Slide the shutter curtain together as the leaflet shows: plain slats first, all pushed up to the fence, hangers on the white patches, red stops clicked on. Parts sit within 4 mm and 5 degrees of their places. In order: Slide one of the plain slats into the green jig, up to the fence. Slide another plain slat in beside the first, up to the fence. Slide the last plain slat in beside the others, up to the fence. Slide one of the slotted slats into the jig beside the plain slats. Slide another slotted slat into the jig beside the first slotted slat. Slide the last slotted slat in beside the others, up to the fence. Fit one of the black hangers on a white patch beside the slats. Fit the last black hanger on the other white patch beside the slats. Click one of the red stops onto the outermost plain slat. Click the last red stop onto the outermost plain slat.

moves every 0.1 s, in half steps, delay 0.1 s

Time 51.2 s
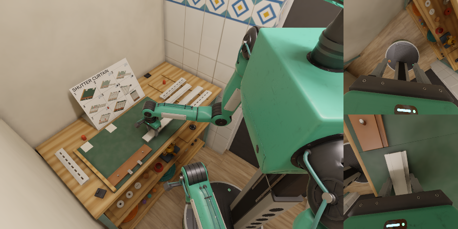C549 R473740421500600500423500564049e565681406 L521707315500600500501500600074e549667227

R499520502
R500512500500502500500
R498508495
R493506488
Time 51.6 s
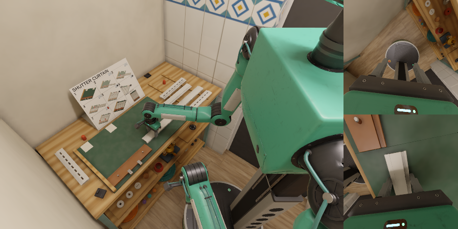C549 R472743421500600501423500564049e564681406 L521707315500600500501500600074e549667227

R490504484
R493504488
R495504491
R496504489
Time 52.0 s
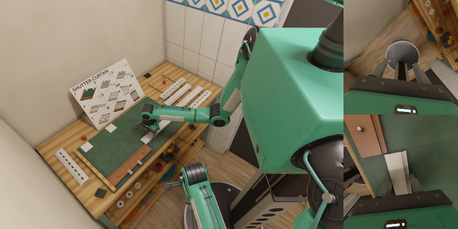C549 R470743418500600501424500565049e562681404 L521707315500600500501500600074e549667227

R493504488
R493504488
R496504489
hold
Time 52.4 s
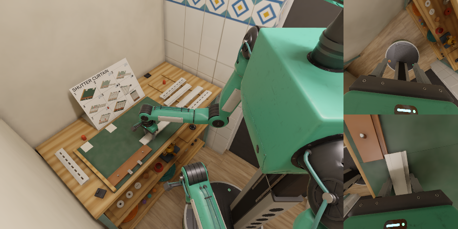C549 R469743416500600501424500565049e560680403 L521707315500600500501500600074e549667227

hold
R501504498
hold
R500504496
R497504492
R491504487
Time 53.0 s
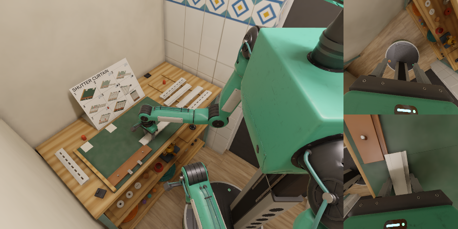C549 R468743416500600501424500565049e560680403 L521707315500600500501500600074e549667227

R484504479
R480504472
R479504470
R482504473
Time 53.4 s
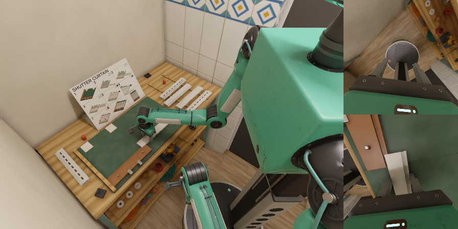C549 R465743412500600501424500565049e557680400 L521707315500600500501500600074e549667227

R489504481
R495504491500500500515
hold
hold
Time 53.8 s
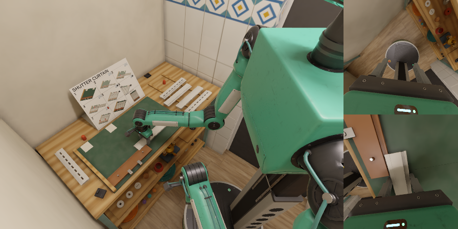C549 R462743408500600501424500565057e554679398 L521707315500600500501500600074e549667227

hold
R504498502
R505494503
R512488512
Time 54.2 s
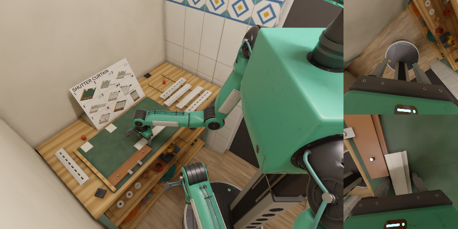C549 R462743408500600501424500565064e554679398 L521707315500600500501500600074e549667227

R522482527499498502500
R539482544499498502493
R553488560
R562494573498500499473e553506542
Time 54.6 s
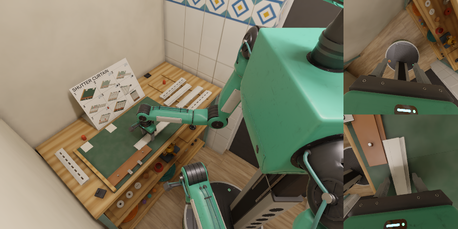C549 R468739415499600500423499564057e559680401 L521707315500600500501500600074e549667227

R570498584e560504550
R575502588500500500477
R575504588
R576502589500500500491
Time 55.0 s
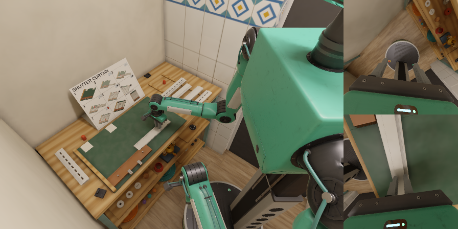C549 R483739434500600500423500564014e572681410 L521707315500600500501500600074e549667227

R575502587
R568504578
R559508570e542490537
R542512550e531490529
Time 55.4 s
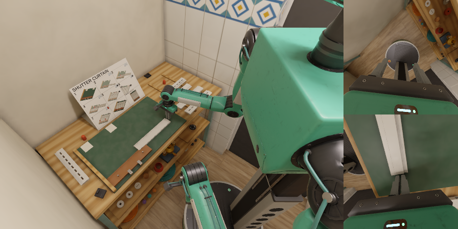C549 R498739452499600500423500564004e584680419 L521707315500600500501500600074e549667227

R523518525
R505518503
R488514483
R474508467
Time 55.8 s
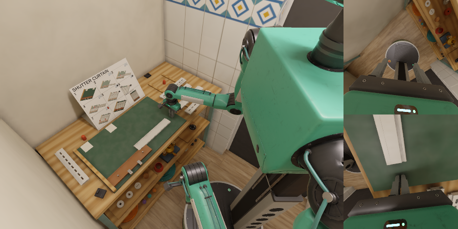C549 R502742456500600500423500564004e588679422 L521707315500600500501500600074e549667227

R464504455
R455502442
R445502430
R436500421
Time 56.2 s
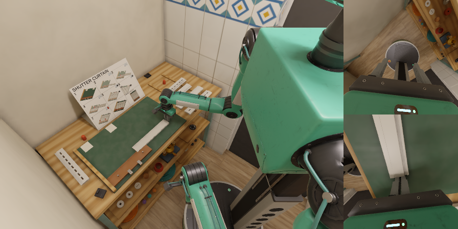C549 R493743445500600500423500564004e582680417 L521707315500600500501500600074e549667227

R432500417
R428500411e440502464
R428500411
R431500414
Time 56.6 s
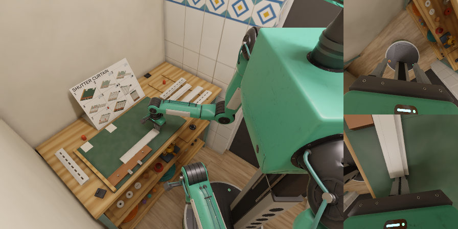C549 R477743426500600500423500564004e570681409 L521707315500600500501500600074e549667227

R438500422
R446500433
R459500448
R473500464
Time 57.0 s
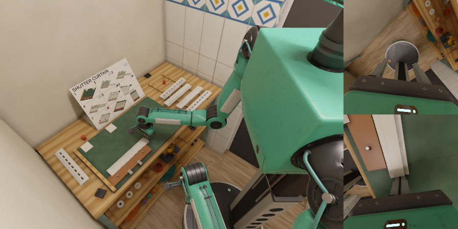C549 R464743410500600500423500564004e557680400 L521707315500600500501500600074e549667227

R486502479
R491500487
R495500493
hold
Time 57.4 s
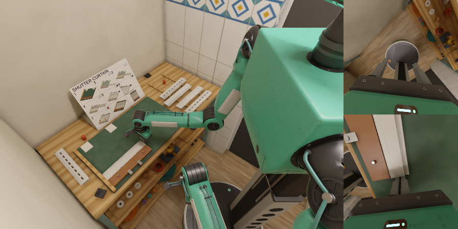C549 R460743406500600500423500564004e553679397 L521707315500600500501500600074e549667227

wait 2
R503500499
R507496504
R513486513
R522476524500498500500
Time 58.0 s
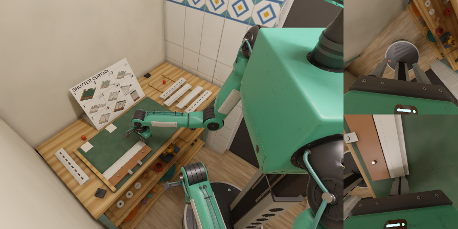C549 R460743406500600500423500564004e553679397 L521707315500600500501500600074e549667227

R528464534500492500500e526506529
R532458543500482500500
R538462559500466500500
R543468571500452500500
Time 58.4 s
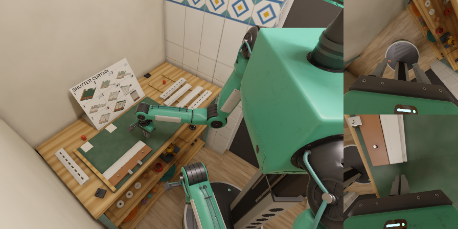C549 R466735413500600500419500558004e559680403 L521707315500600500501500600074e549667227

R547476581498438499500
R552484588498428499500
R553488591500426500500e551476608
R553488591500426500508e552468611
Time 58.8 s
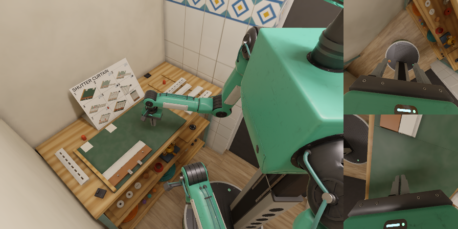C549 R476729431500600500401500517004e568679421 L521707315500600500501500600074e549667227

R551488590500426500500
R551490590500426500522
R551496590498428499500
R552498593498426499517
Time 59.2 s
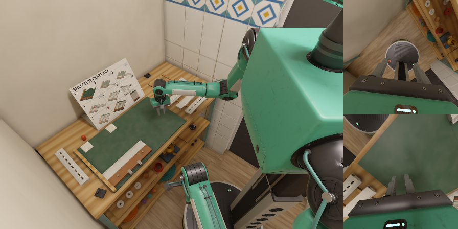C549 R487727451500600500408500461027e580670444 L521707315500600500501500600074e549667227

R551500590500426500500
R553500591500426500515
R552502588499426502500
R551504590499426502508
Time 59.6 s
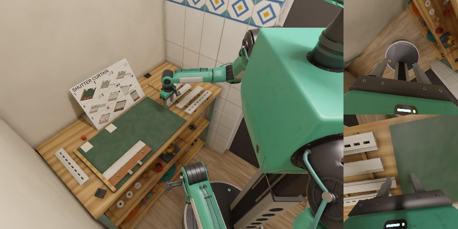C549 R498726471500600500444500417059e590657462 L521707315500600500501500600074e549667227

R553506591500426500500
R553508591500426500500
R551510590500424500500
R550514587500426500500
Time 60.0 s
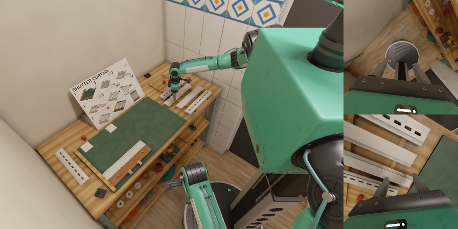C549 R509727492500600499497499400067e596643475 L521707315500600500501500600074e549667227

R553516591500424500500
R550516587500428500500
R546514579500434500500
R540512564502444501500
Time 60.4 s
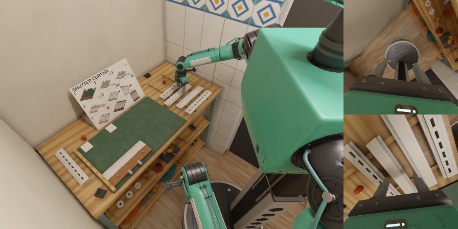C549 R520731512500600499551499414067e597633481 L521707315500600500501500600074e549667227

R529508546502460501500
R517504529500474500500
R509502513
hold
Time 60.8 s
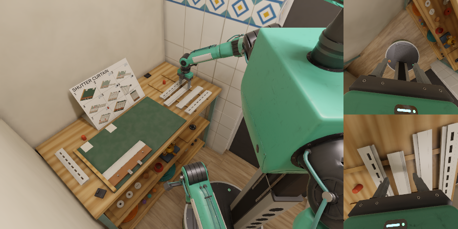C549 R526732523500600499576500435067e596631483 L521707315500600500501500600074e549667227

hold
hold
hold
R501500498500498500500
R500500496
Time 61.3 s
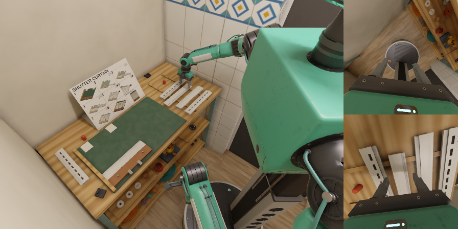C549 R527733524500600500577500436067e596631483 L521707315500600500501500600074e549667227

hold
hold
hold
R501506498
R499512497
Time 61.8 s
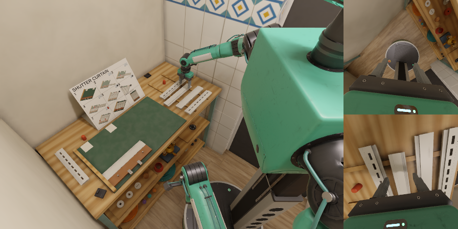C549 R526733523500600499577500436067e596631483 L521707315500600500501500600074e549667227

R496520496
R494526495502500501500
R497530496
R499532497
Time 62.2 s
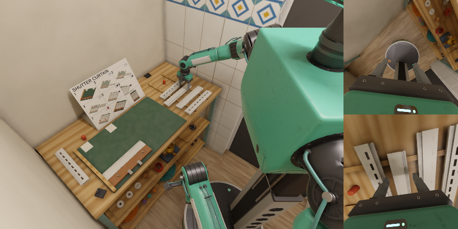C549 R525738523500600500577500436067e594634481 L521707315500600500501500600074e549667227

R501526498
R501518498
R501510498
R503506499
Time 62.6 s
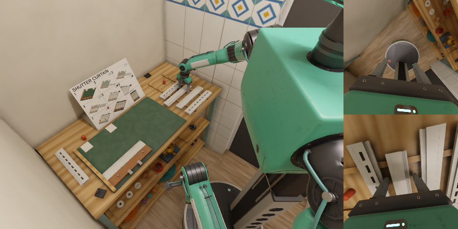C549 R525742522500600500577500436067e591638479 L521707315500600500501500600074e549667227

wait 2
R501500498
hold
R501500498500500500460
R501500498500500500460
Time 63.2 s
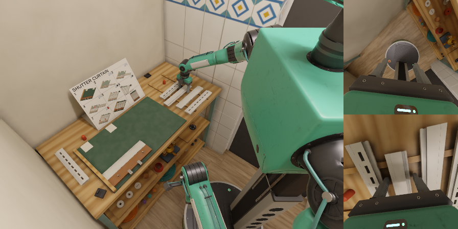C549 R525743522500600500577500436067e591639479 L521707315500600500501500600074e549667227

R503500499500500500460
R503500499500500500490
R501500498500500500490
R501494498500500500490
R501486498
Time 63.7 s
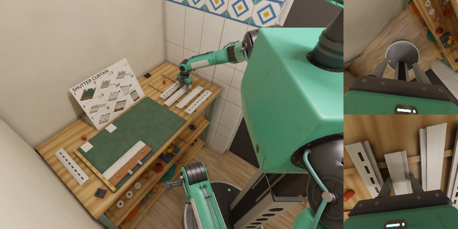C549 R525743522500600500577500436049e591639479 L521707315500600500501500600074e549667227

R500470496500502500500
R496460489500508500500
R487454476500522500500
R478458460500538500500
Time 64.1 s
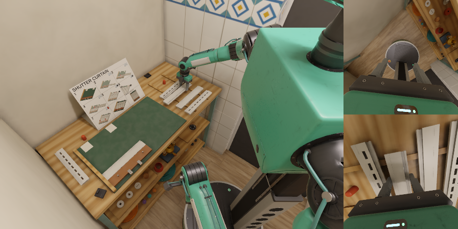C549 R525737522500600500575500434049e593635481 L521707315500600500501500600074e549667227

R468468444500554500500
R459478430500566500500
R452482425500572500500
R453486423500576500500
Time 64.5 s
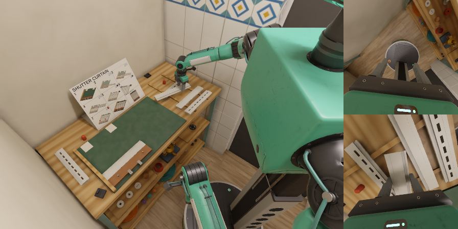C549 R518730510500600500545500411049e596634481 L521707315500600500501500600074e549667227

R454488421500576500500e491548469
R452490421499576502500
R453492423501576503500
R454496421502576501500
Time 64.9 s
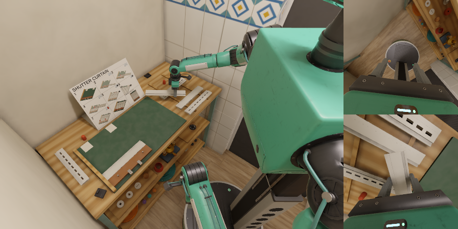C549 R507727493500600500489500401049e594644475 L521707315500600500501500600074e549667228

R452500421500576500500
R453500423500574500500
R453502423500574500500
R453502423500574500500
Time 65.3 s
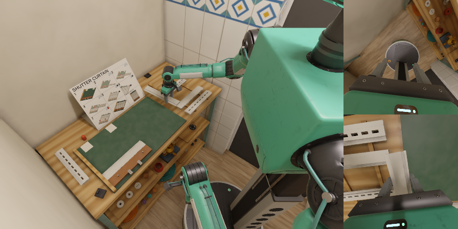C549 R496726476500600500436500423049e587657464 L521707315500600500501500600074e549667228

R452504421502576501500
R454508421502576501500
R455512424502574501500
R455514424502574501500
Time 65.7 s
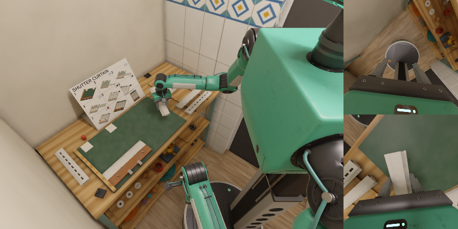C549 R486727459500600500404500471049e578669448 L521707315500600500501500600074e549667228

R454516421499576502500
R453516423499574502500
R454518426502570501500
R457522429503564499500
